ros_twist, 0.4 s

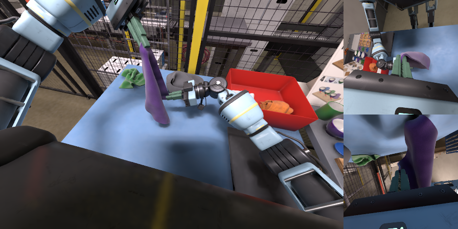R 540 122 121, -17 94 -30, -98 -18 0, 3. L 503 181 352, -46 -57 -68, -1 77 -63, 3. Base. Head 14 54. Camera 184 18 501, 56 14 -81, 25 -97 0

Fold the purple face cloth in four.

right_twist: {linear: {x: -0.003, y: -0.077, z: 0.055}, angular: {x: -0.35, y: -0.02, z: -0.11}}
right_gripper: {position: 0.000}
left_twist: {linear: {x: 0.006, y: 0.020, z: 0.009}, angular: {x: -0.13, y: -0.18, z: 0.09}}
left_gripper: {position: 0.002}
cmd_vel: {linear: {x: 0.000, y: 0.000}, angular: {z: 0.000}}
head: {pan: 0.00, tilt: 0.00}
